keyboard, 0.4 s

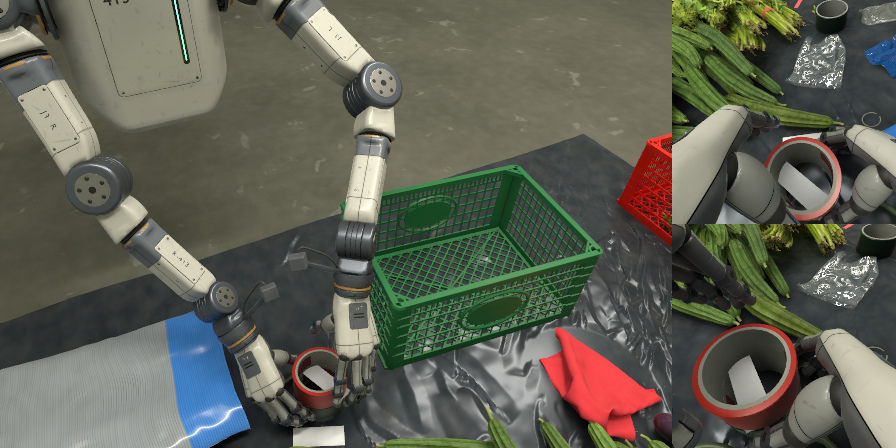R -51 836 473, 63 76 15, 11 11 -99, 82, tips 15 -1 125, 21 97 126, 4 95 125, -12 92 122, -27 93 108. L -11 761 474, -36 93 -2, -34 -11 93, 96, tips 15 21 118, 21 -113 121, 4 -115 121, -12 -116 116, -28 -111 98. Camera 876, 0 68 73, 100 -1 0

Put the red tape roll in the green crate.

R> x15 L> a9 f23 w2
